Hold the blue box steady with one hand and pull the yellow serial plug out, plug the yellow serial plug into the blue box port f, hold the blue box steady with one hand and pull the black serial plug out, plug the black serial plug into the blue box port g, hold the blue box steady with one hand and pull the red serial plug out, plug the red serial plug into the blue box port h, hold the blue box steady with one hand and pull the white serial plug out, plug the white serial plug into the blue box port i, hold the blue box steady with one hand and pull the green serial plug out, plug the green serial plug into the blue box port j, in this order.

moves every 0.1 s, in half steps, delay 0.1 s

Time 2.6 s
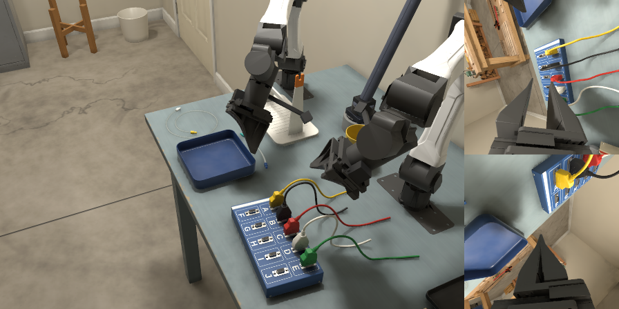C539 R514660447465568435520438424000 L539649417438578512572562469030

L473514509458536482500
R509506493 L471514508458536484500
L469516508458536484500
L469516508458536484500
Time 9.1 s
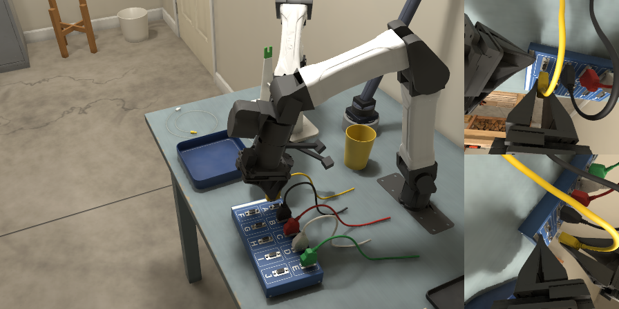C539 R525680431466554423516422439000 L517672423477596487527494404014

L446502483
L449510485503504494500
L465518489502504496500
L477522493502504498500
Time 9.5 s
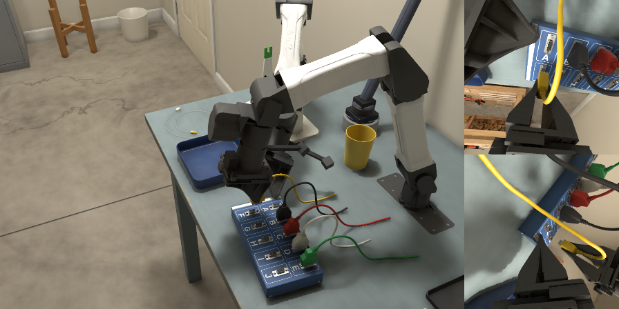C539 R525680431466554423516422439000 L508673420478597487527494404014

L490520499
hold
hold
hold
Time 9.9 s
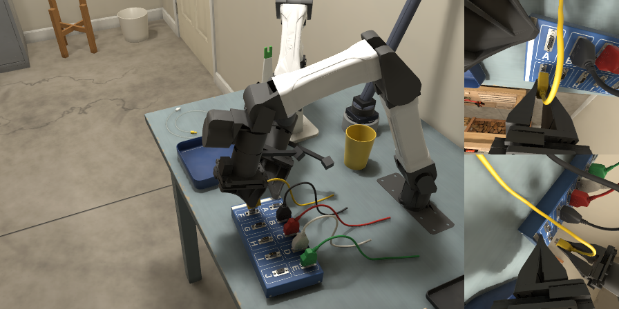C539 R525680431466554423516422439000 L508675420479597488526494404014

hold
L494500501497502508500
L494498501494502513500
L492494499493502521500
L486490496493500525500
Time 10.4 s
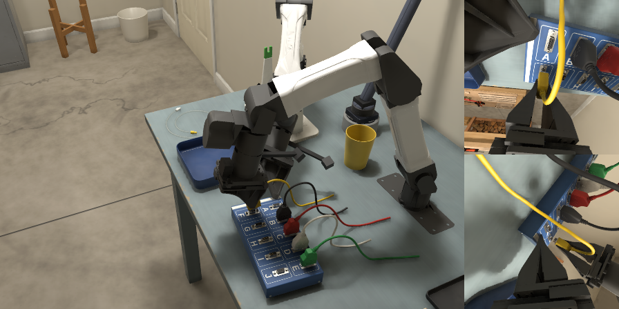C539 R525680431466554423516422439000 L508675420477597487525493404014

L482492496492500527500
L478494495490500527500
hold
L480494495494500517500
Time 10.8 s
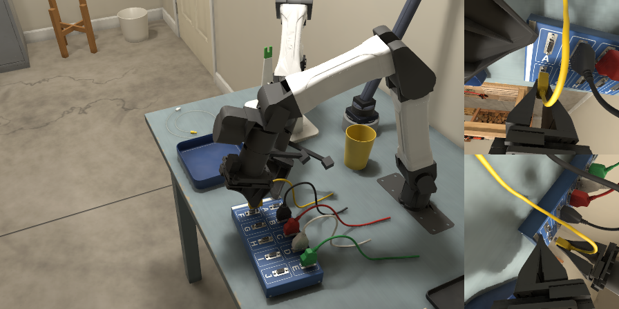C539 R525680431466554423516422439000 L509675421468594485526493404014

L483496494
L487498494497500508500
L491502495
L492504497
